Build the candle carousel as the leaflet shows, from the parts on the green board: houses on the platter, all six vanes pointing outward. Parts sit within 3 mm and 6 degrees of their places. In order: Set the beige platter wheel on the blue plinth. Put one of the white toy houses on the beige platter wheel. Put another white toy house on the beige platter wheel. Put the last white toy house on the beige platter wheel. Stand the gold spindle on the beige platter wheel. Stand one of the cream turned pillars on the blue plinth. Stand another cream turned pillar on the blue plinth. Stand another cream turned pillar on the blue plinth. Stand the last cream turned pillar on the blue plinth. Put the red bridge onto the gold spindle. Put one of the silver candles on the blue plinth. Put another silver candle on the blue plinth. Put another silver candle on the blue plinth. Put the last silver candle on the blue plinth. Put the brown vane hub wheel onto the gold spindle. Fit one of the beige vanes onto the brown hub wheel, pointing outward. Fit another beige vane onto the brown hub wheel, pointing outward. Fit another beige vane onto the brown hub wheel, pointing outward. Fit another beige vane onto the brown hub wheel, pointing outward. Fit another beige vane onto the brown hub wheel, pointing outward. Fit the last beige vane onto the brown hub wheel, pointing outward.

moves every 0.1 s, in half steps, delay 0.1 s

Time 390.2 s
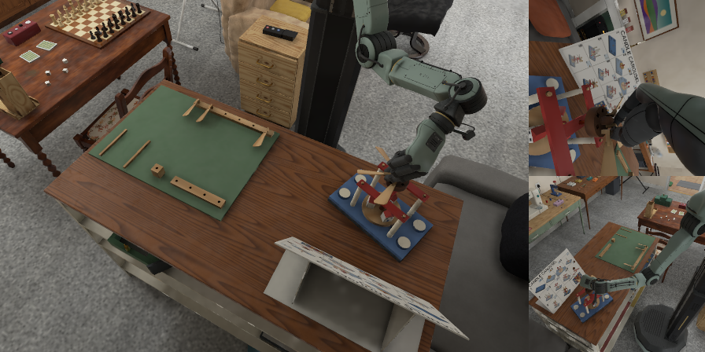C555 R592685381447584511462488408000t519546649i522567650m508554576r487552567e594658479

R502502506502538500500
R504502506500538500500
R504502504500536500500
R504502504502536500500
R504502504502534500500
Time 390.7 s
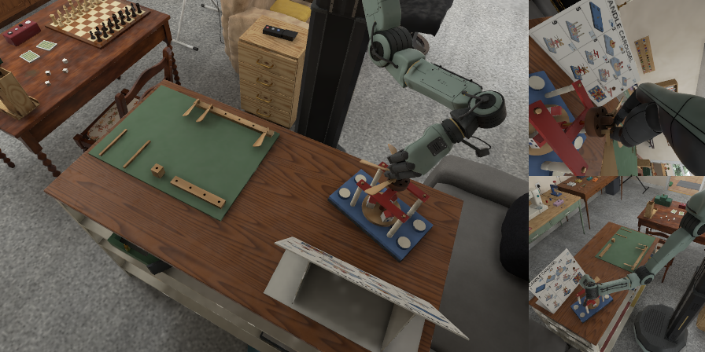C555 R593685383454584529433489426000t519546649i522567650m508554576r487552567e600648469

R504502502500528500500
R504502502500522500500
hold
hold
hold
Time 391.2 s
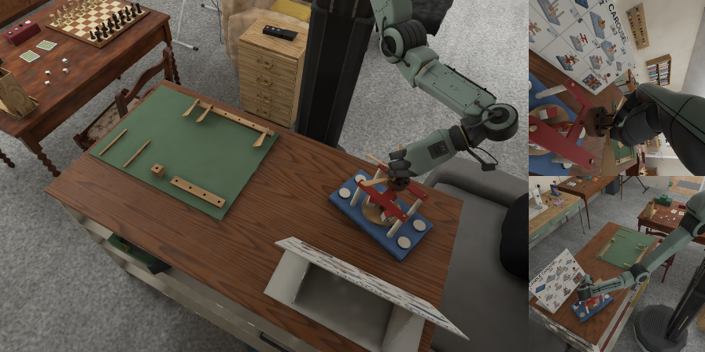C555 R595685385462584538418489443000t519546649i522567650m508554576r487552567e603639461

hold
Rt502504499i500496499
Rt500501500i500499500
Rt500499500i500501500
hold
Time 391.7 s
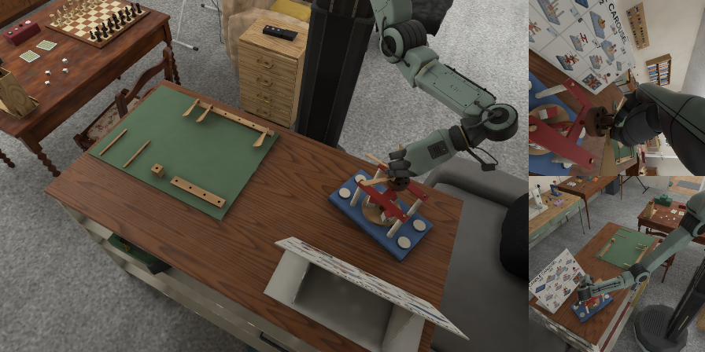C555 R595686385462584539418489444000t518545649i522568650m508554576r487552567e603639461

Rt501499500i500501500
Rt501498500i500501500
Rt501495500i499505500
Rt501494500i499506500
Rt502494500i499506499
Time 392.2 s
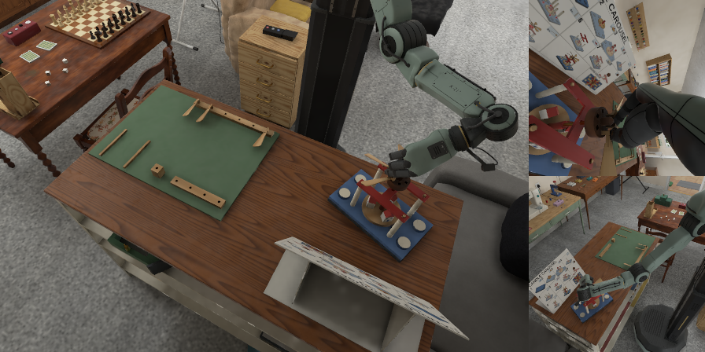C555 R595686385462584539418489443000t518544649i522569650m508554576r487552567e603639461

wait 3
Ri500500501
hold
Rt502499501i500499501
R500500500i500498500
R500496500
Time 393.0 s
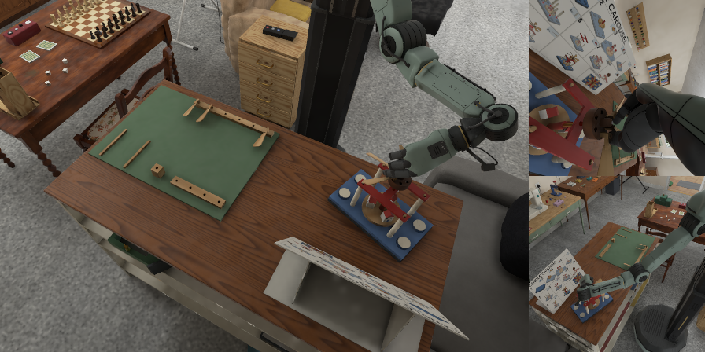C555 R594686385462584539418489443007t519539648i521575650m509554575r487552567e603639461

R500488500i500498499
R500482500t500501500i500498500
R500480502m500500502r500499502
R508486498r500498506
R516494494m500498508r500497508
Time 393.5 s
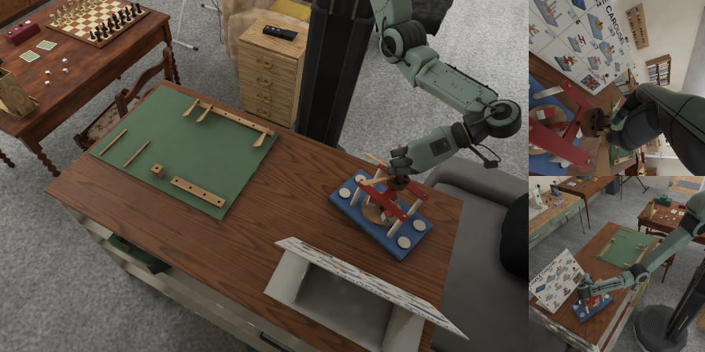C555 R595682385462584539418489443006t520539649i521573650m509554576r487551567e603639461

R514496494m500496508r500498508
Rm499499508r500499506
R500500500m499501506r500500504
Rt499503500i500499500m499502505r500500503
Rt500506499i501495500
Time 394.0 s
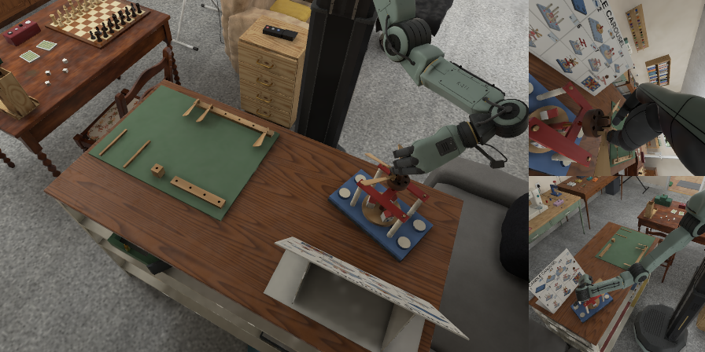C555 R597681384462584539418489443004t520539649i521572650m508552586r487548578e604637459

R500500500t500507499
Rt500506500i501495500
Ri501495500
Rt500504500i500495500
Rt500502499i500498499
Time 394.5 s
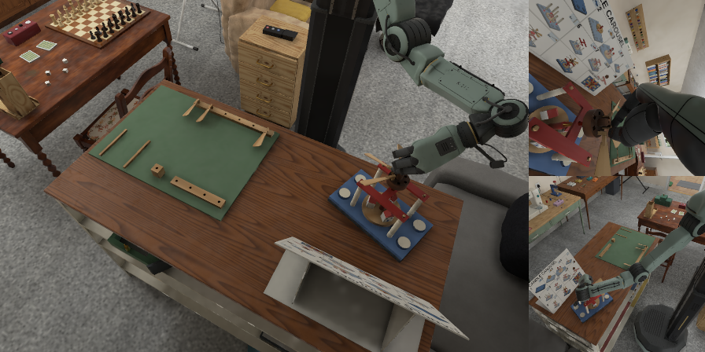C555 R597681384462584539418489443000t520547649i522566651m507553589r487548580e604637459

Rt500506498i500494498m501499498r500500498
Rt501509497i502492497m501500496r500500496
Rt500504499i500496499m500500496
Rm500500496r500500496
Ri500496499m500500496r500500497
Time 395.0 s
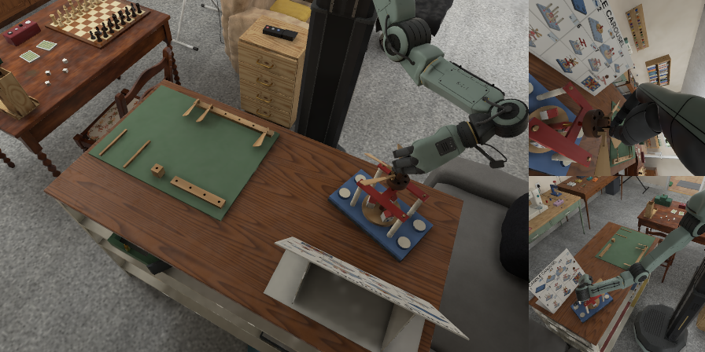C555 R597681384462584539418489443000t519549648i523564650m508553586r487548577e604637459

R498500502r500501497
R494500502i501497499
R492500502
R494502502
R498506500
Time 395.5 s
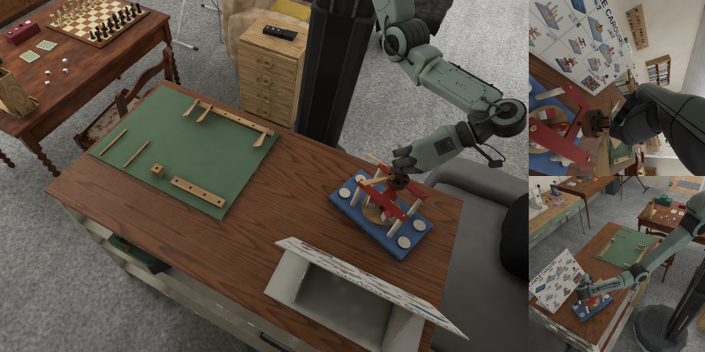C555 R596681384462584539418489443000t519549648i523564650m508553582r487549573e604637460

R500508500
R500506500t500503499
R500504500t501505498i501495498
Rt501504499i500496499m500500499
Rt501505499i500495498r500501499
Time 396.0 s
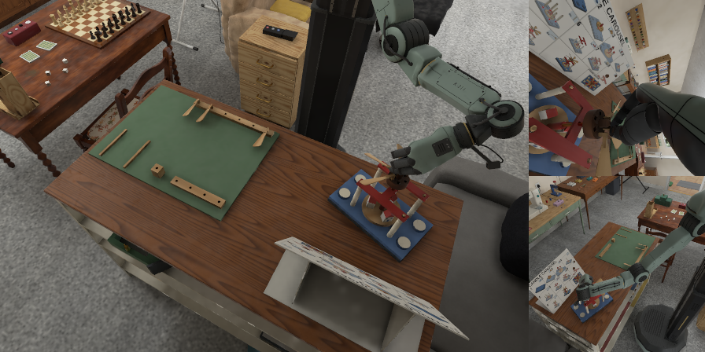C555 R596683384462584539418489443000t519549648i523564650m508553582r487549573e603638460

Ri500494498m500500498r500501498
Rm500500498r500501498
Rt502506498
R500500500i501493498
R500486500
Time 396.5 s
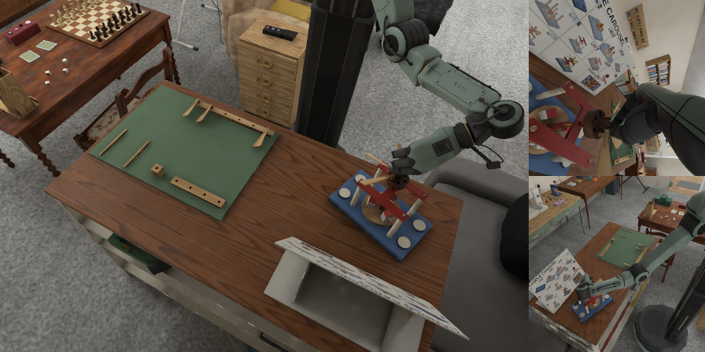C555 R596683384462584539418489443000t518550648i522564650m508553580r487551571e603638460

R496470500t502505499
R484460502500492500500t501501499i500498499m500500502r500499502
R470458506500482498500t501493500i499506500m500500507r500498506
R462464512500474498500t501488500i498512500m500499509r500498508
R462474516500470498500m500500507r500499507
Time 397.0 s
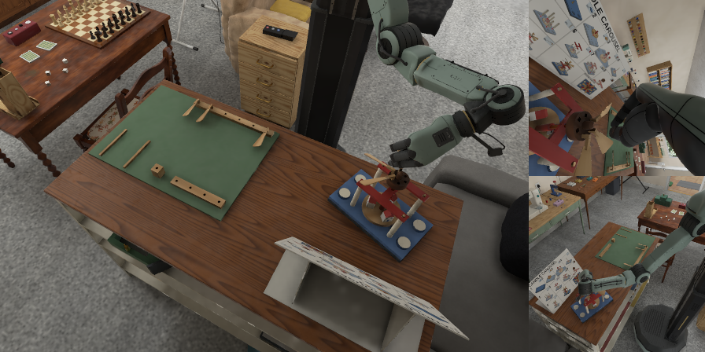C555 R592674384459585535424490436000t519546648i522566650m508552584r487549575e601642463

R460484522500468498500i499507500m500500503
R458490526500466498500m500500502
R456494530500464498500t500499500i500501500
R452498534500462498500
R448504537502464498500
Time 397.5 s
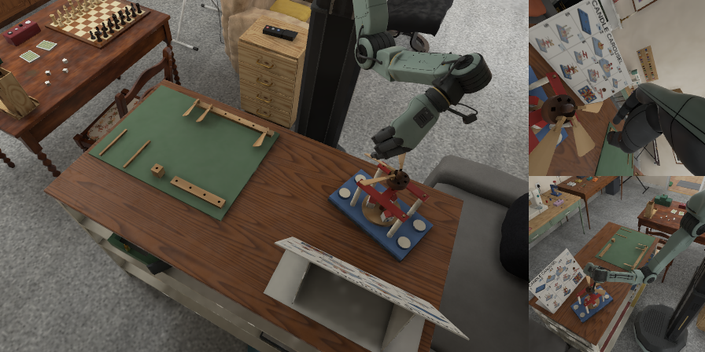C555 R581670389453586522445491417007t519537648i521575650m508552590r487548580e591657477

R446508543502464498500
R442512547502464498500
R439516551502464498500
R439520557502464496500
R435526561502464496500
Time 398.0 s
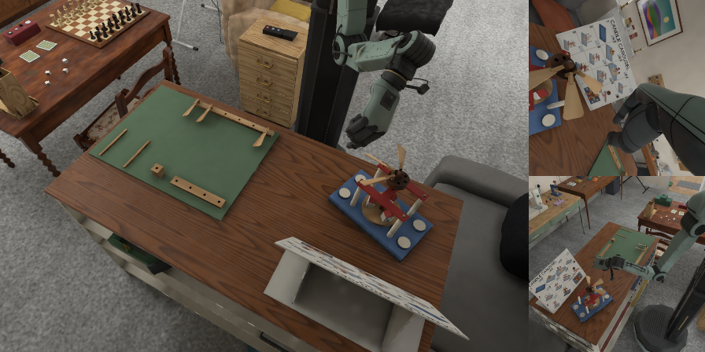C555 R564673402451587504481494402008t519537648i521575650m508552590r487548580e578670497

R433532565502464498500
R431538569502464498500
R435538567502466498500
R441538563502470498500
R445538557502472498500
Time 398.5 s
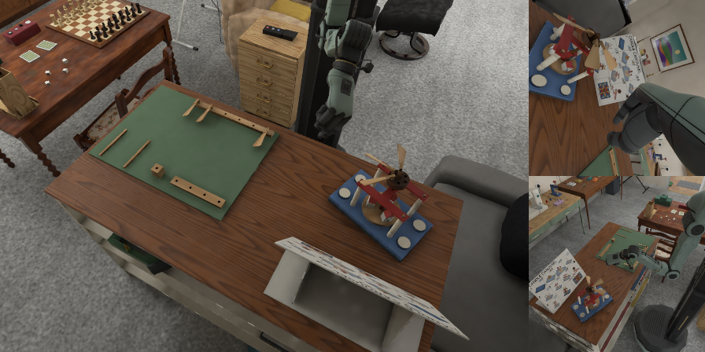C555 R546682419454588489515495401008t519537648i521575650m508552590r487548580e568676526

R451538556502474498500
R453538554502474498500
R455538552502474500500
R455540552502474500500
R455542552504474498500
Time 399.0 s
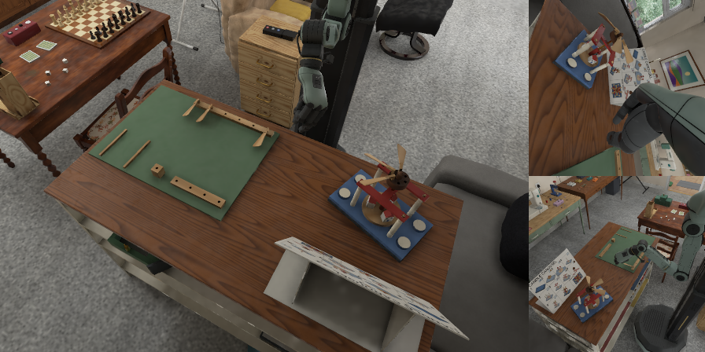C555 R533693434460589479540496408008t519537648i521575650m508552590r487548580e573676542

R458542550504472498500
R458542550504470500500
R458544550504468500500
R458546550504466500500
R460548548506464500500
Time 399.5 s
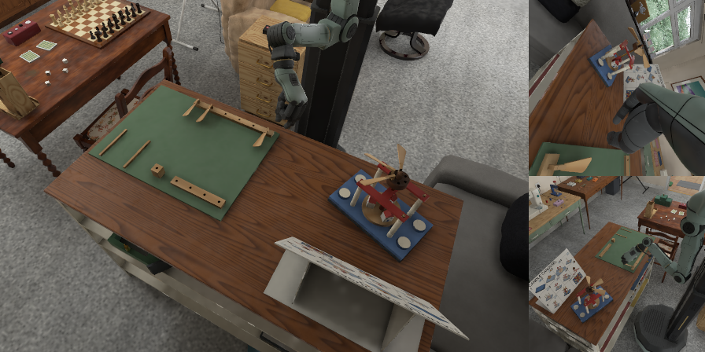C555 R521705448468590470564497424008t519537648i521575650m508552590r487548580e578675541

R462546544506464500500
R464546542506464500500
R466550542506468500500
R472550536506476500500
R484542522506486502500
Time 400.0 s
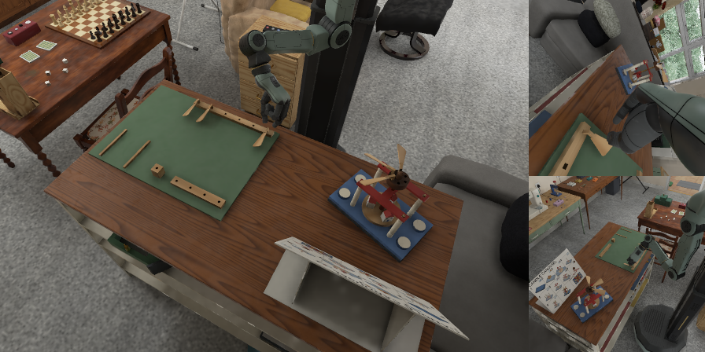C555 R513716458478590463584498446008t519537648i521575650m508552590r487548580e571676533

R492528510
R498512504
R500504502502500500500
hold
R500500500
R500502500
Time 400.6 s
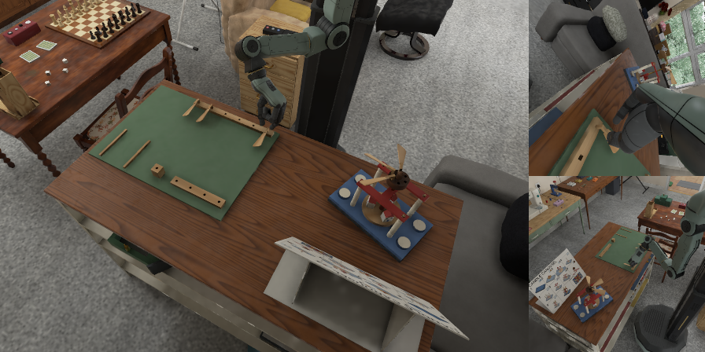C555 R510723462480591464587500451008t519537648i521575650m508552590r487548580e569676532

R500512500
R500524500
R500530498
R500528500
R500520500
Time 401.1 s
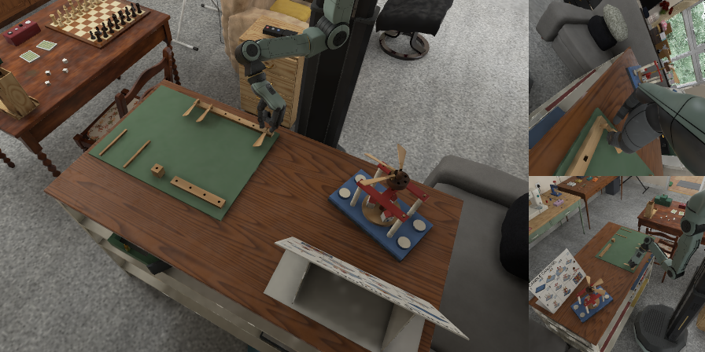C555 R510727461480591464587500451008t519537648i521575650m508552590r487548580e569676532

R500512500
hold
hold
Ri500499500
Rt500504500i500496500
Ri500495500
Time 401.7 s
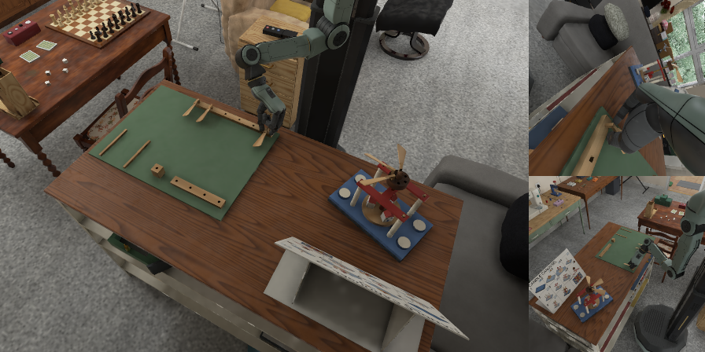C555 R510730461480591464587500451007t519537648i521575650m508552590r487548580e569676532

Rt500504500i500495500
Rt500504500i501495500
Ri501495500
Rt500504500i501495500
Rt500504500i500495500
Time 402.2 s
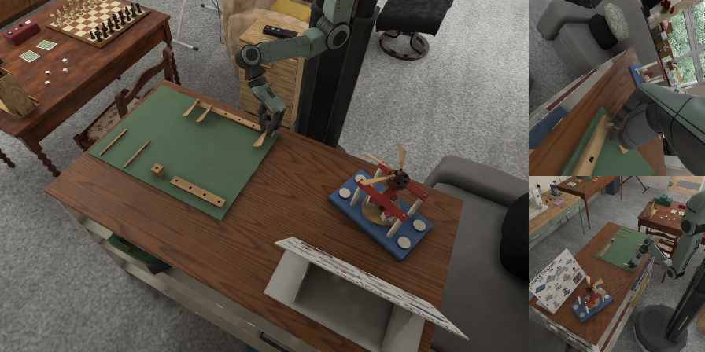C555 R510730461480591464587500451000t519543649i522567651m508552590r487548580e569676532

Rt500502499i500497499m500500499r500500499
R500502500t501506498i501493497m500500497r500500497
Rt501507498m500499496r500500496
Rt501508498i502492497m500500496
Ri501492498m500500496r500500496
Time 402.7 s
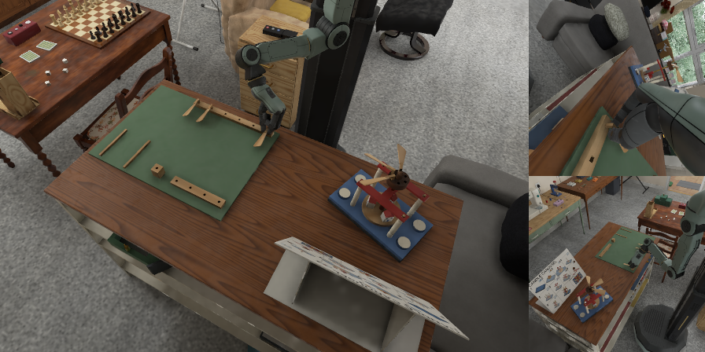C555 R510731461480591464587500451000t520544648i522566650m508552587r487548577e569676532

Rm500500496
Rm500500496r500500497
R500500500m500500496r500501497
R500486500
R502470498m500500496r500501497
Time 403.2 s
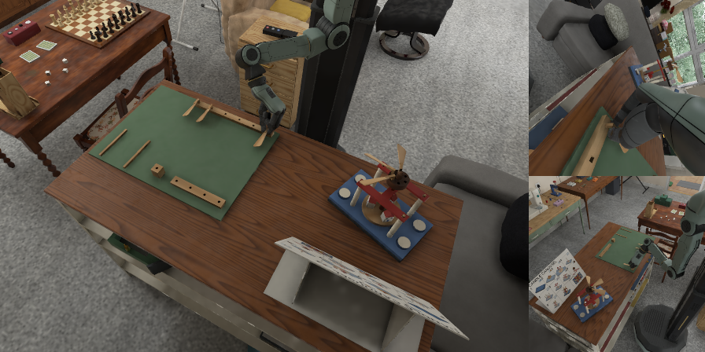C555 R510730461480591464587500451000t520544648i522566651m508552580r487549572e569676532

R512458488
R526452476m500501497r500501497
R540446458498498498500
R551440444494494498500
R557438439492494498500m500501499r500501499
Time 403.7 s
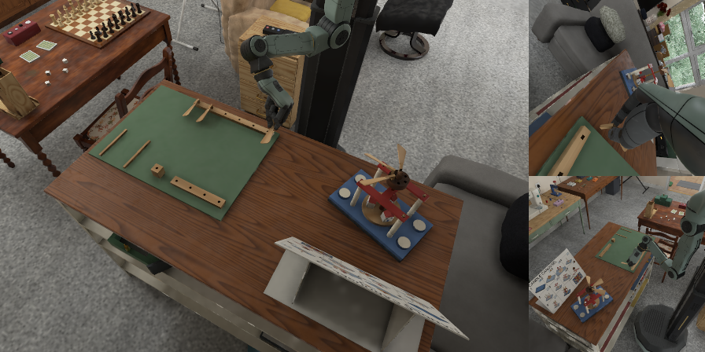C555 R517717455481591464588500452000t519544648i522565651m508553576r487550568e570676533

R561438435492494496500
R561438433494494496500
R561438431494494496500
R561442429494496496500
R561442427494496496500
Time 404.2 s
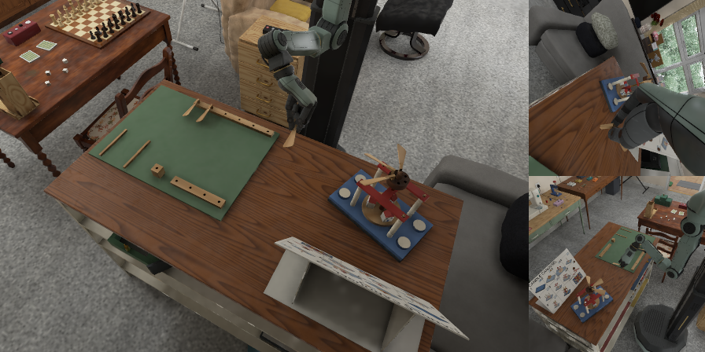C555 R534700436484590459590496457000t519544648i522565651m508554576r487551567e567676531

R561444427494496496500
R561444427494496498500
R563446425494496498500
R563448425494496496500
R563452425494496496500
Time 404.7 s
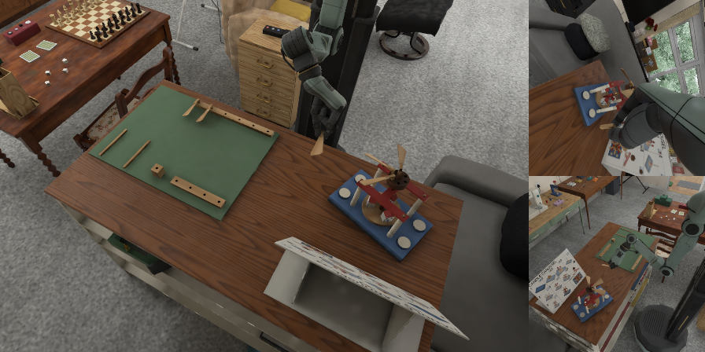C555 R552685416487588455591493460000t519544648i522565651m508554576r487551567e562675520

R565454423494496498500
R567456423496496498500
R569458423496496496500
R571464423494496496500
R575472423
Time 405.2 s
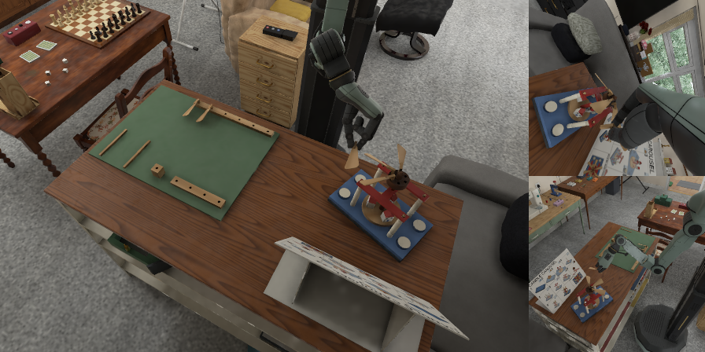C555 R570673395490587452592490463000t519544648i522565651m508554576r487551567e561671502

R577482425496498498500
R579492429494496498500
R575506441494496498500
R564520455
R546532470
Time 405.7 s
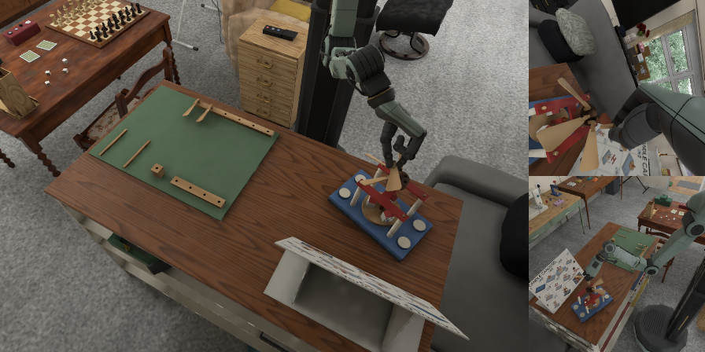C555 R591671377493586450593488466000t519544648i522565651m508554576r487551567e567666488

R526536484
R512532494
R502524498
R498512500
R498504500498498498500
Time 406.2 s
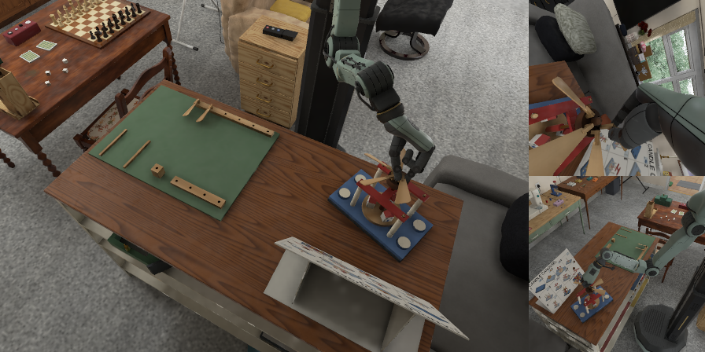C555 R597679374493586449593487466000t519544648i522565651m508554576r487551567e569666488

hold
R500502500500500500500
hold
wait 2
R500502500500502500500
R500504502500506500500
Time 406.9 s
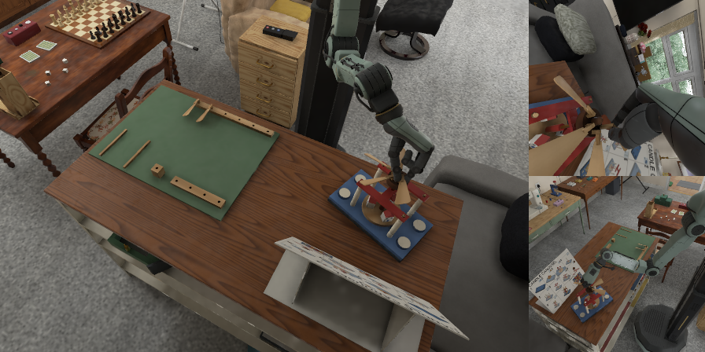C555 R597679374494585448593487467000t519544648i522565651m508554576r487551567e569667488

R500504502500508500500
R502504500498508500500
hold
R500502500
R500504500
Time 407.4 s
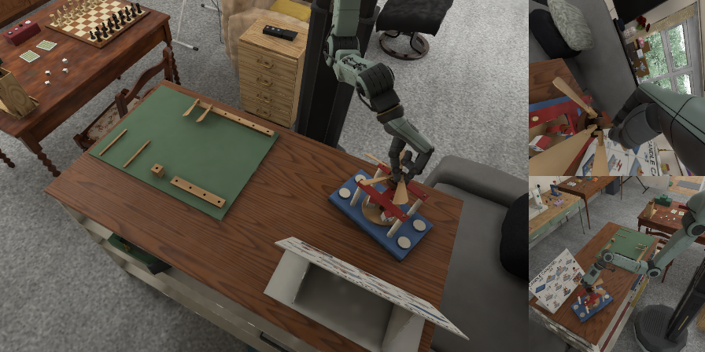C555 R597680374491585448591486462000t519544648i522565651m508554576r487551567e570667490

R500508500
R500510500
R500510500
R500510500
R500510498
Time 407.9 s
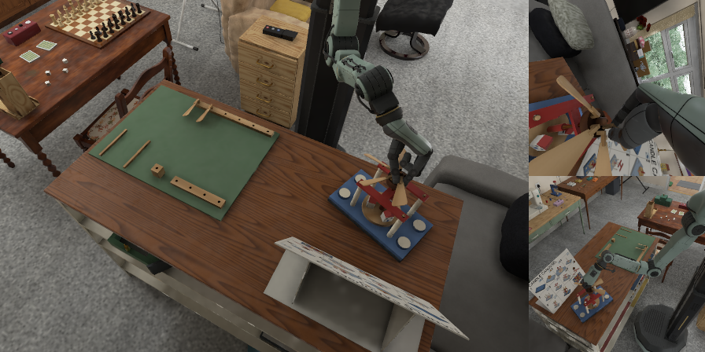C555 R597682374491585448591486462000t519544648i522565651m508554576r487551567e570668491

R500510498
R500510500
hold
R500502500
hold
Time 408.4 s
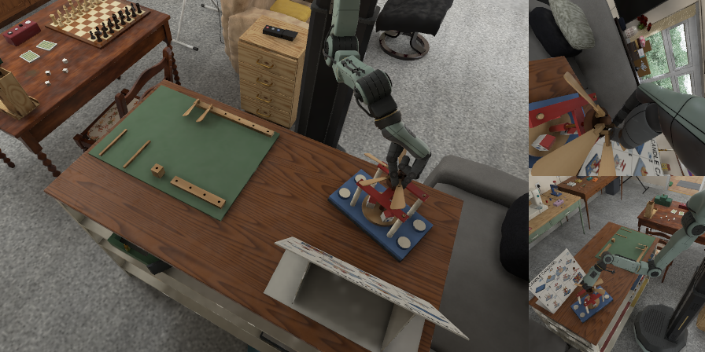C555 R597685374491585448591486462000t519544648i522565651m508554576r487551567e570668492

hold
Rt502505499i501494498
Rt501502499i500498499
Rt500500499i500501500
Rt500499500
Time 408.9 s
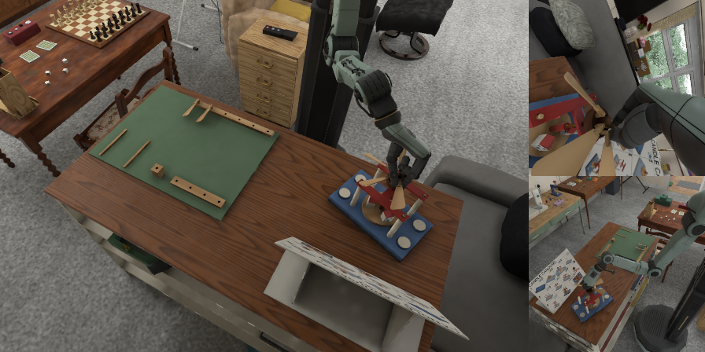C555 R597685374491585448591486462000t519544649i522566650m508554576r487551567e570668492

Ri500501500
Rt500499500i500501500
Rt500498500i499503500
Rt501495500i499506500m500500502r500499502
Rt501494500m500499506r500499506
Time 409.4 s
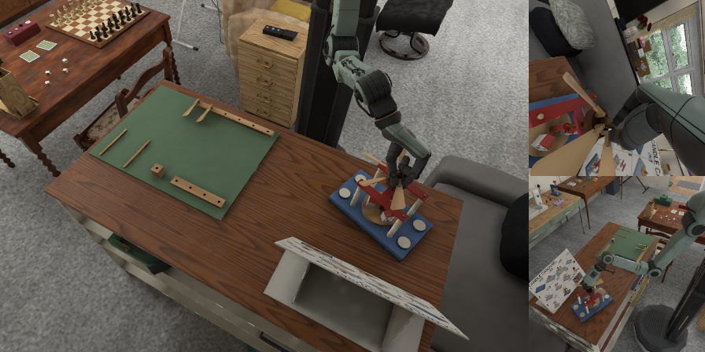C555 R597685374491585448591486462000t518542648i522568651m508554576r487551567e570668492

Rt501495500m500497507r500498509
Rt501496501m500499508r500498508
Rr500499506
Rt501499500m500501505
Rr500500502
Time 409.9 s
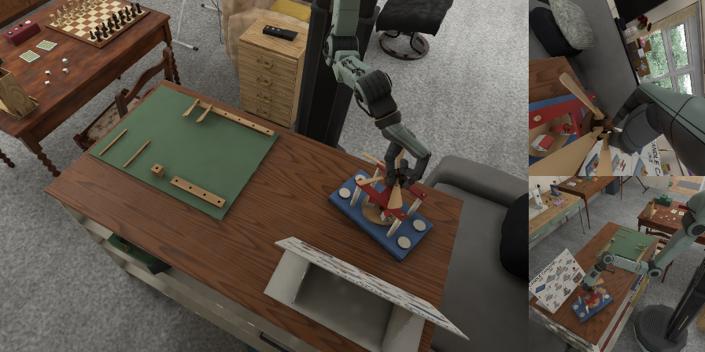C555 R597685374491585448591486462009t519535649i521573651m508552585r487548577e570668492

Rt501501500m499500503
Rt501501500
Rt501502500
R500488500m500500501
R500472502t501500500i500502500
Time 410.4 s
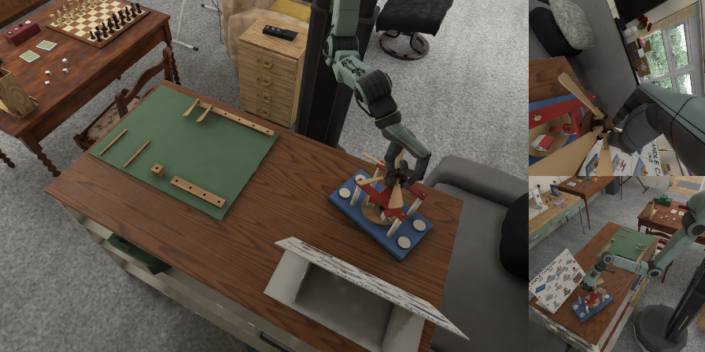C555 R597685374491585448591487462007t520536649i521573651m508552589r487548579e570668492

R488460510502504498500t500498500i500503500
R474458522502510500500t500499500
R460460534500520500500t499500500
R454464540502530500500
R454468540504538502500
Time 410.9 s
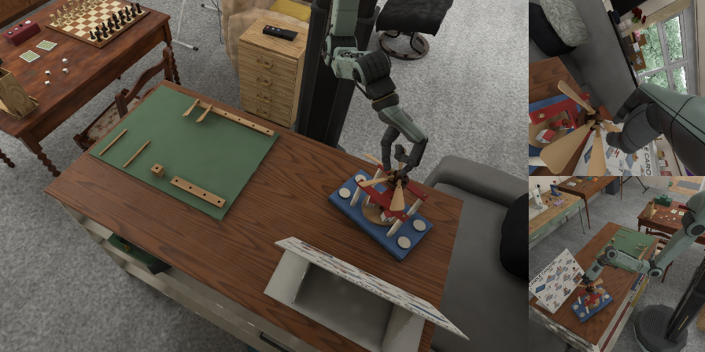C555 R590674379486585450586486452009t520536649i521576651m508552590r487549579e569669493

R458474536502542502500t500501500
R460478534502542502500
R458480534504542502500
R454480536504542500500
R452482540502542500500
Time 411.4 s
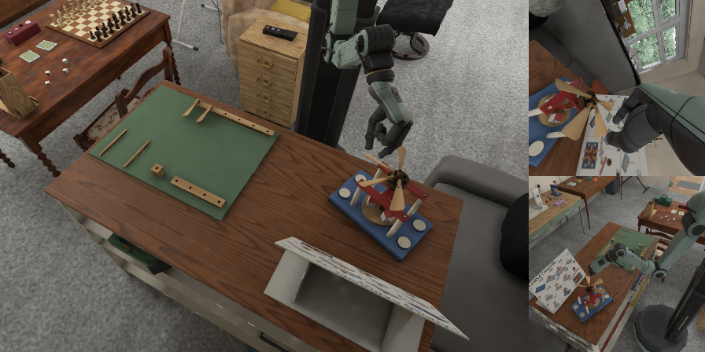C555 R578668390468587461562488423008t520537649i521576651m508552590r487549579e570671501

R448482541502542502500
R444482543504542502500
R440486547504542500500
R436490549504544500500
R431492553504544502500
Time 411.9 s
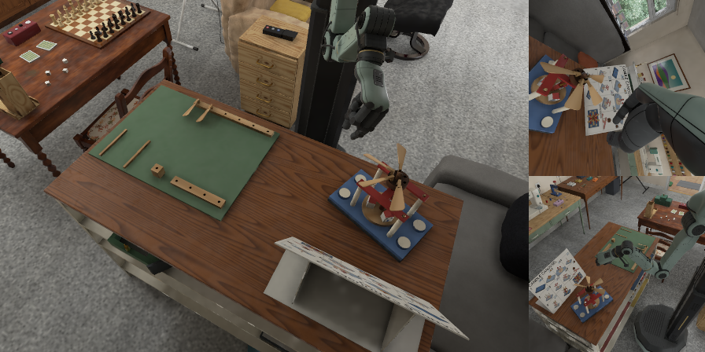C555 R562663403457588478528489404008t520537649i521576651m508552590r487548579e570673505

R427494555504542502500
R421498557504542500500
R419502561502544500500
R415508563502544500500
R413512565504542500500
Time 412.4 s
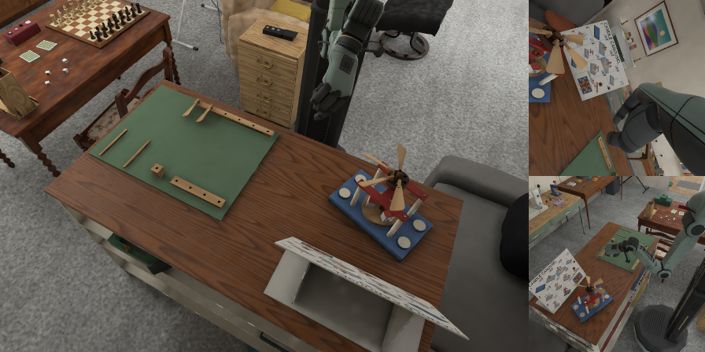C555 R541663419453588498488491401008t520537649i521576651m508552590r487548579e568674510

R409518567504542500500
R407524569504542500500
R407528569502542500500
R407532569502542500500
R407538569502542500500
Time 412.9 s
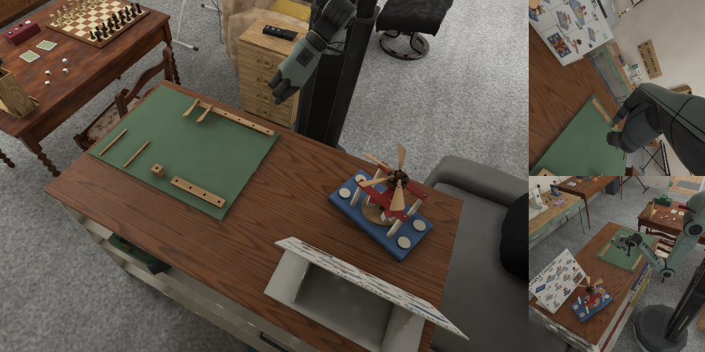C555 R516669438458589517451493413008t520537649i521576651m508552590r487548579e566675518

R409542569502542500500
R411544567502542500500
R413546565502542500500
R415550563502542500500
R417550559502542500500
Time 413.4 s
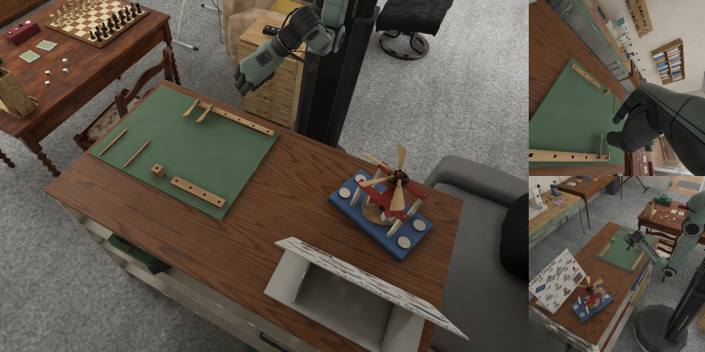C555 R492680457471590532421496439008t520537649i521576651m508552590r487548579e564676524

R421550557502542500500
R425550555502542500500
R429548551500542500500
R432546549500542500500
R436546549500542500500
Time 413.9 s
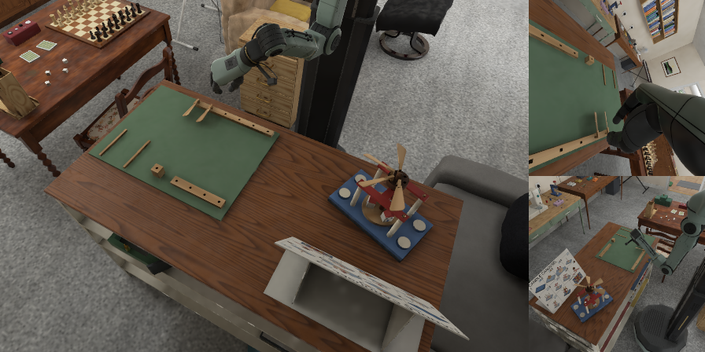C555 R472694473488590541403498475008t520537649i521576651m508552590r487549579e560675521

R438546545500540500500
R442544543500540502500
R446542539500542502500
R450540536500540500500
R454538534498538500500
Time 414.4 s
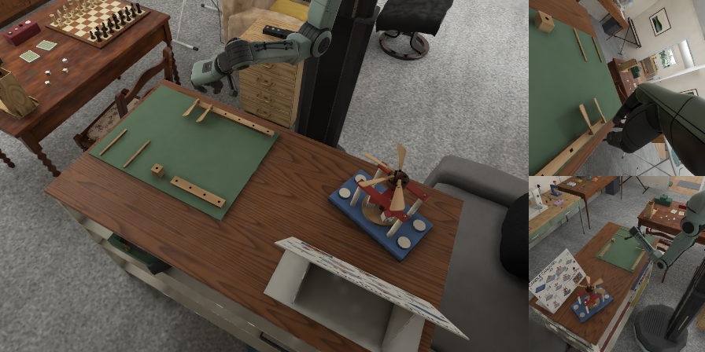C555 R457706485505591542401499515008t520537649i521576651m508552590r487549579e550673516

R456538536498536500500
R454540538500536500500
R454544538500532500500
R454546538498524500500
R464542528498514502500
